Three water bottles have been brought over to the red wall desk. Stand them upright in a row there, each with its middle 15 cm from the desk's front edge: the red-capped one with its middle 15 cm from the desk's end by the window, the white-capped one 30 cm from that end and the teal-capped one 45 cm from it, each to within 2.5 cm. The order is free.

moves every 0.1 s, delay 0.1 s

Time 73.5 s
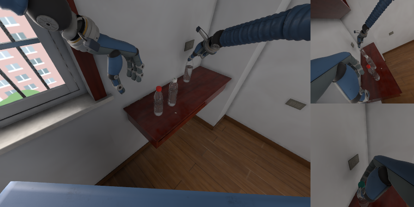C543 R571597480456579542561492579010t526549698i529599700m511572602r482568590e612511327 L473575364505600506443508418071t526473698i537377700m507377700r478376694e382450272

R484500430
R486501434
R487502440
R489502450
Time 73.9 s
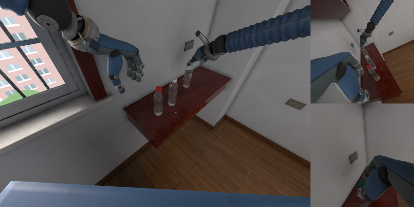C543 R566596460457579543562491578010t526549698i529599700m511572601r482568590e624502318 L473575365505600506443508418071t526473698i537377700m507377700r478376694e382450273

R490503458
R492506468
R494510476
R497515486
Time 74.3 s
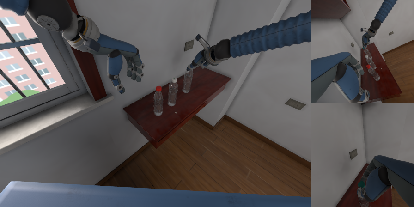C543 R563598447456580542562492578010t526549698i529599700m511572601r482568590e631499312 L473575365505600507443508418071t526473698i537377700m507377700r478376694e382450273

R498518493
R499516497
R499511498
R500505498
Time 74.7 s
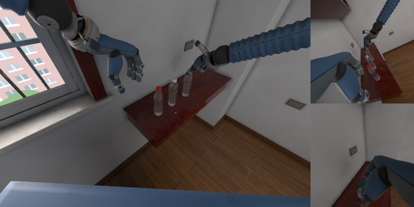C543 R562604444456580541561493579010t526549698i529599700m511572601r482568590e632502313 L473575365505600507443508418071t526473698i537377700m507377700r478376694e382449273

hold
hold
hold
hold
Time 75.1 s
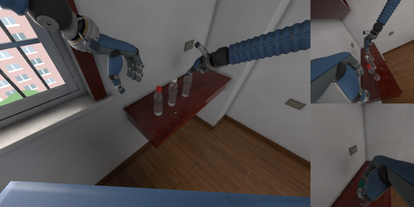C543 R562605444456580540561494579010t526549698i529599700m511572601r482568590e633504313 L473575365505600507443508418071t526473698i537377700m507377700r478376694e382449273

R499500499t502517495i502484495r500501500
Rt501506499i501494499r500501500
Rt500499500i500501500r500499500
Rt500498500i500502500r500499500
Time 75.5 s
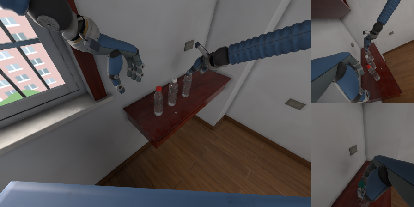C543 R562605444456580540561494579012t527548698i529600700m511572601r482569590e633504313 L473575365505600507443508418071t526473698i537377700m507377700r478376694e382449273

Rt500497500i500503500
Rt500496500i500503500
Rt500489500i498513500m500497506r500498507
R499496499t500482500i497522499m500496508r500498508
